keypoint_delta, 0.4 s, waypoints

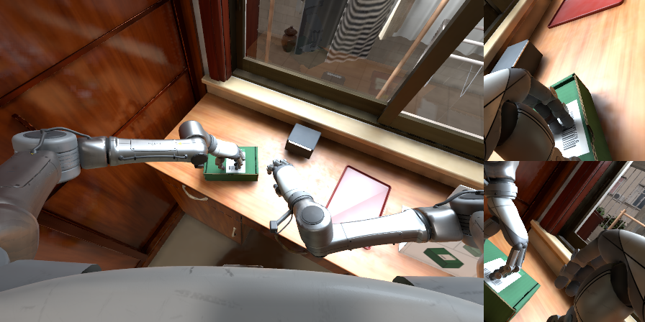R 104 623 318, -11 88 46, -21 -47 86, 32, tips 15 26 135, 25 75 136, 6 75 136, -11 76 131. L -47 739 432, 0 100 1, -98 0 -19, 35, tips 14 -24 134, 25 -76 135, 7 -75 134, -12 -78 131. Base. Head 2 58. Camera 816, 0 85 53, 100 0 0

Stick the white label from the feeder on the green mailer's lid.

R500500501501503496499499504t500500500m500500500 L498501500492500497502502499t500500501i501495502m500494504 B500500500
